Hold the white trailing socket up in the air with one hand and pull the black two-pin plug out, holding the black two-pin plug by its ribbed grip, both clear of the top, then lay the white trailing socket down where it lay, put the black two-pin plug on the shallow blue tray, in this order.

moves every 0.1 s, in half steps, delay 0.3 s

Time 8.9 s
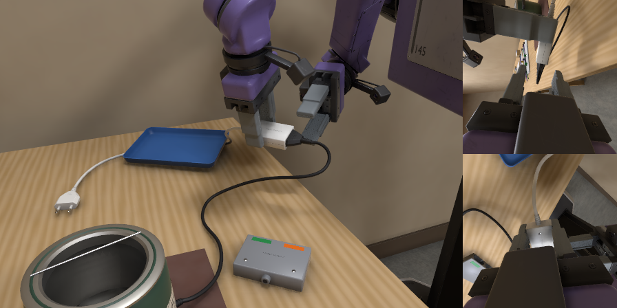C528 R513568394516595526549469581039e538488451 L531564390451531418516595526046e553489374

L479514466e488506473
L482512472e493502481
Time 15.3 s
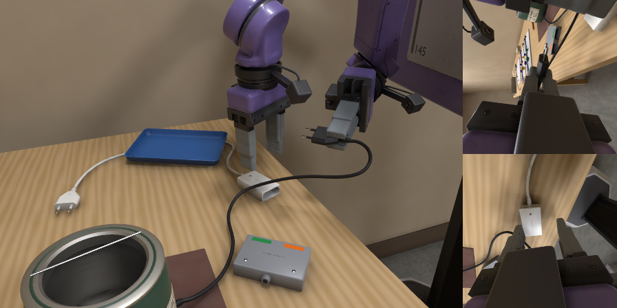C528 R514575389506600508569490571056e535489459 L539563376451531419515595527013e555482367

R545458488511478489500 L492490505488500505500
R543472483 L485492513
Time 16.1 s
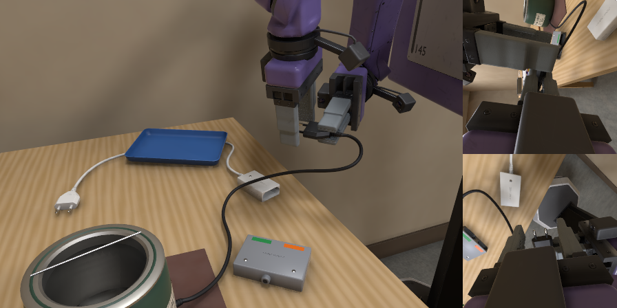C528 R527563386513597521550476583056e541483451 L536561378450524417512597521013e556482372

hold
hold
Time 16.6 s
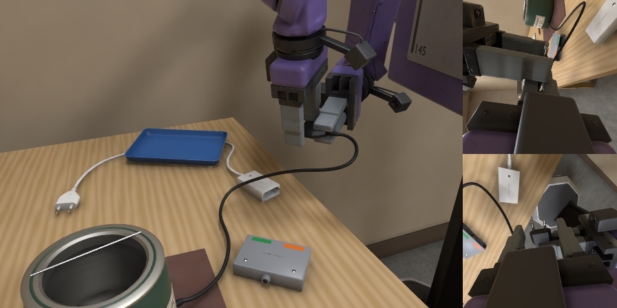C528 R529562385513597521550476583056e541482450 L535561379450524417513597521013e556482372

R500500500500500500500
hold
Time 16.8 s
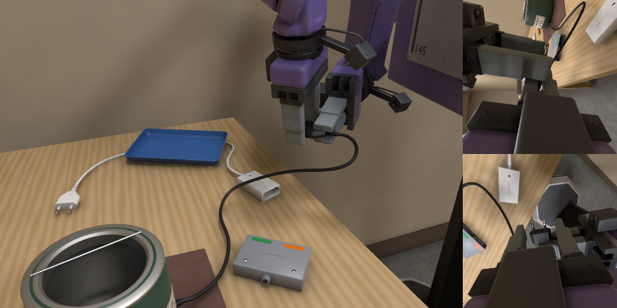C528 R529562385513597521550476583051e541482450 L535561379450524417513597521013e556482372

hold
L500500500500500500521
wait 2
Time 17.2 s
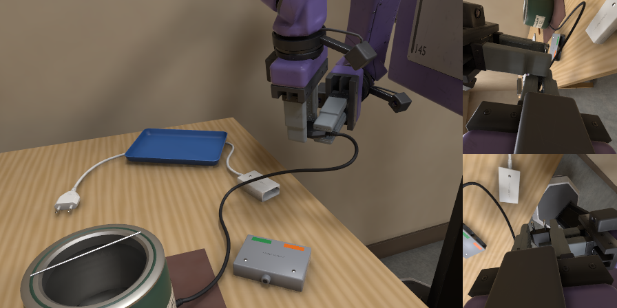C528 R529563385513597521550476583034e541482450 L535561379450524417513597521013e556482372

hold
hold
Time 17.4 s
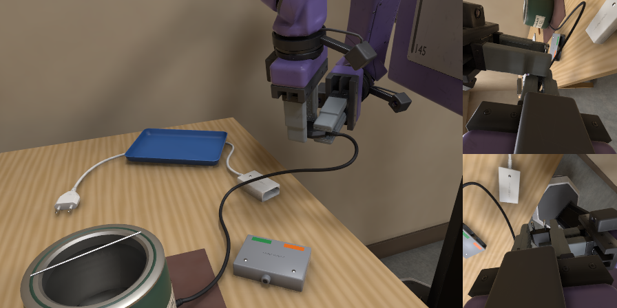C528 R529563385513597521550476583034e541482450 L535561379450524417513597521024e556482372

hold
L506498506
R496500504 L511494515504498500500
R483498511498496500500 L518486524510496499500e506490498
R466498523496494502500 L526478526516492495500
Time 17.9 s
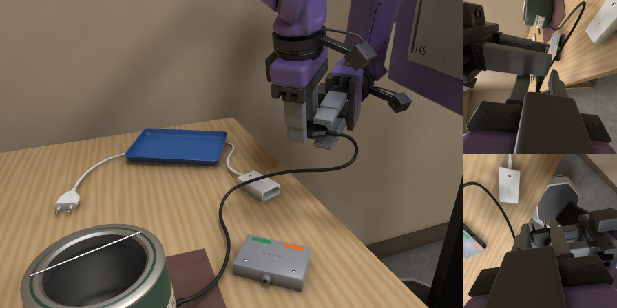C528 R529563385513597521550476583034e541482450 L535561379450524417513597521034e556482372

R441496539494490502500 L531464519527488494500
R417496554492486501500 L532456505535484493500
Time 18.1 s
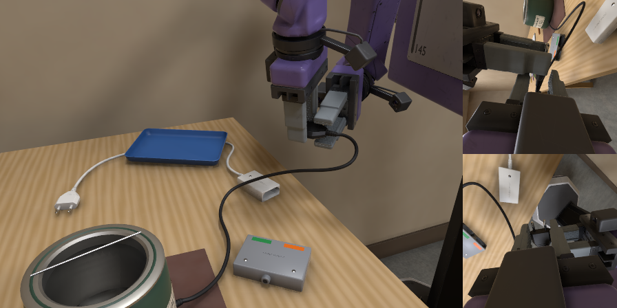C528 R528563385513597521550476583034e541482450 L535561379450525417513597521034e557482373

R398494566490482501500 L525450488541482491500e516450405
R388494573488480501500 L518452475545480490500e517456383
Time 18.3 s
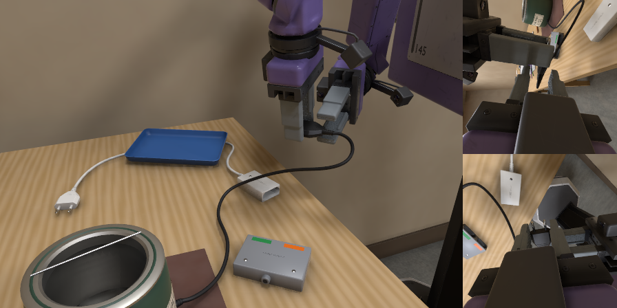C528 R527562385512597520549476584034e541482452 L536560381451527417513596524034e557481372

R381494577488478501500 L509458463547480490500e515470365
R379494579488478503500 L502464454547480490500e514490351
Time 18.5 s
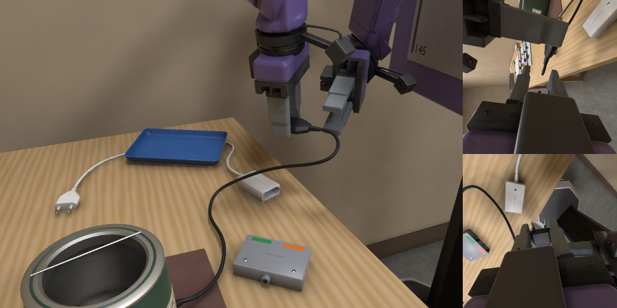C528 R521562390511598519546478586034e539482455 L539557382455536418513593534034e558478368

R379494581488478503500 L494468447547478490500e517506343
R381494579488478503500 L493470443545478490500e523520343
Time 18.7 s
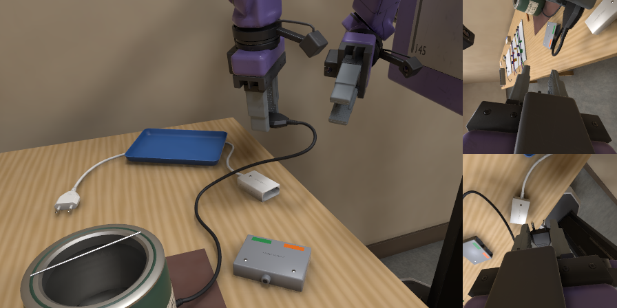C528 R512562395510598516541481589034e538483460 L541553381460546421514588545034e559474359

R386504575488478503500 L491470443545478490500
R394518570488478503500 L491472443545480490500
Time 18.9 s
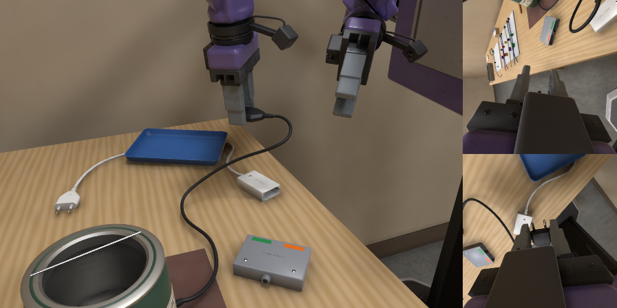C528 R503561401509599513536485592034e536484465 L542550378466558426513581557034e560472348

R409544561488480503500 L491470443545480490500
R424566550490480503500 L490470445545480490500
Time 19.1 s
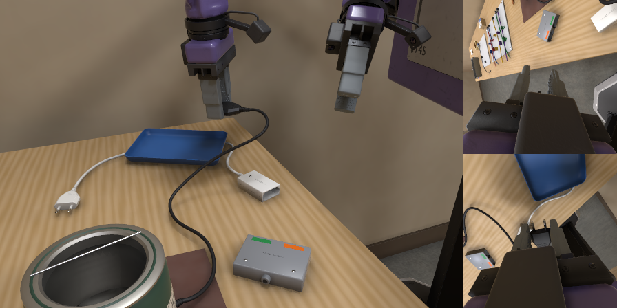C528 R494561407508599510531488594034e535485469 L541547374472568432512573567034e562473336

R441582539490482501500 L490472449543480491500e555552388
R453584530492482501500 L492474455539482493500
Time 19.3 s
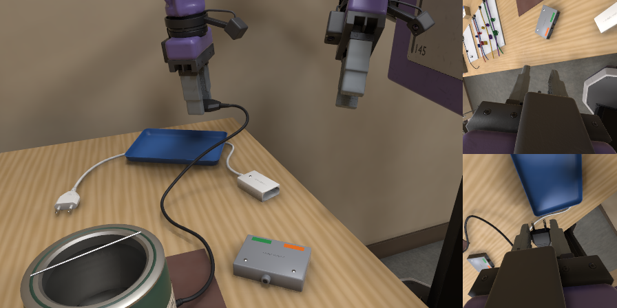C528 R485561412507600507525492597034e533488471 L540545369477576439510564577034e565476324

R466572521492486501500 L493482467529486494500
R477552516 L496488480
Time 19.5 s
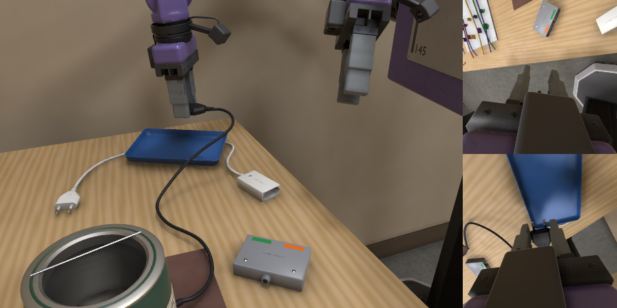C528 R478566416506600504520495598034e531492473 L540543365482584448507553584034e569479313

R487530509496496502500 L499494490508496497500
R496514506 L500496496
